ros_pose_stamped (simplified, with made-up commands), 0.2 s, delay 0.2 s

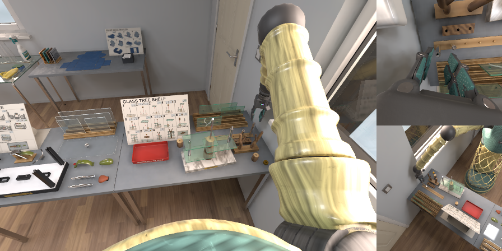R 704 -736 173, 1 -1 -100, 60 80 0, 36. Base. Head -23 45. Camera 127 -33 893, 65 -27 -71, -38 -92 0
pose: {position: {x: 0.7036, y: -0.7360, z: 0.1728}, orientation: {x: 0.316, y: 0.949, z: -0.003, w: 0.007}}
gripper: {position: 0.0361}
base: {forward: 0.0000, left: 0.0000, turn_left: 0.000}
head: {pan: -0.394, tilt: 0.782}

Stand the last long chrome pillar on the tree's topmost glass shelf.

pose: {position: {x: 0.7058, y: -0.7418, z: 0.1465}, orientation: {x: 0.322, y: 0.947, z: 0.000, w: 0.002}}
head: {pan: -0.392, tilt: 0.782}
